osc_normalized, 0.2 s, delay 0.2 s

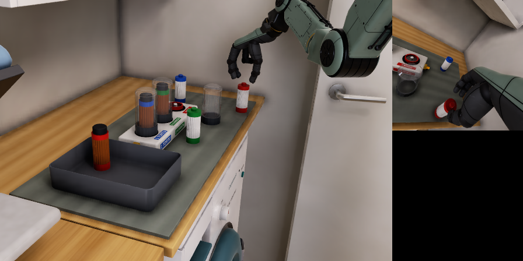R 643 -342 132, 0 0 -100, 100 -5 0, 46, tips 20 23 149, 31 89 150, 8 89 149, -13 48 79. Camera -35 692 474, 59 -70 -41, -75 -66 4

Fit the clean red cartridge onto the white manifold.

[-0.002, 0.000, -0.105, 0.000, 0.000, 0.000, 0.20, 0.000, 0.000, 0.000, 0.000, 0.000, 0.000, 0.000, 0.000, 0.000, 0.000, 0.000, 0.000]
